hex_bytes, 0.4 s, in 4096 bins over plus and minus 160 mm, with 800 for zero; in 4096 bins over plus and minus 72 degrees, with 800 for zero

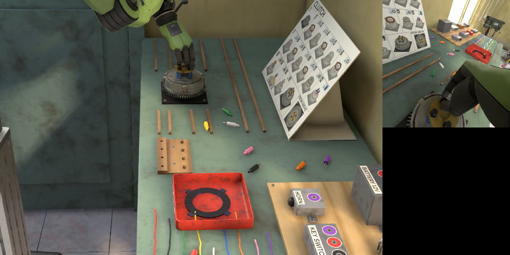R 15 708 1500, 25 97 8, 38 -2 -93, 0, tips 12 36 124, 17 57 125, 7 44 63, -10 42 56. Base. Camera 814, 2 53 85, 100 -3 0

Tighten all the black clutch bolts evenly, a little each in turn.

8417DA772833714587FBE7FA7B180380383F80D8008028168007FA80C800800800
